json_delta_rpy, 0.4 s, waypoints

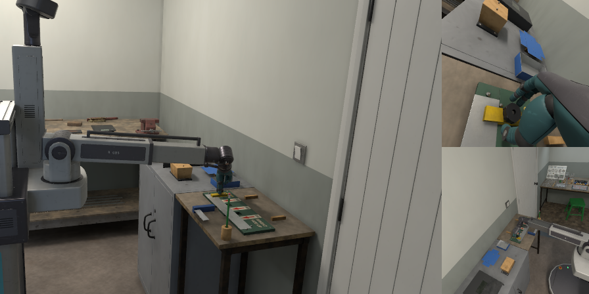R 765 17 48, 0 -1 -100, 41 91 -1, 42, tips 15 19 122, 24 76 123, 6 76 123, -9 32 78, -19 32 69. Base. Camera -11 -1730 739, 39 89 -24, 92 -38 7

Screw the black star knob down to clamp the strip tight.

{"arm": {"position": {"x": 0.6, "y": -0.1, "z": -0.1}, "rotation": {"roll": 0.6, "pitch": 0.3, "yaw": 46.2}, "thumb": {"thumb_x": -0.7, "thumb_y": -0.7, "thumb_z": -0.1}, "index": {"index_x": 0.1, "index_y": -0.4, "index_z": 0.0}, "ring": {"ring_x": 0.0, "ring_y": -0.2, "ring_z": -0.7}, "little": {"little_x": 0.5, "little_y": -0.1, "little_z": 1.3}}}
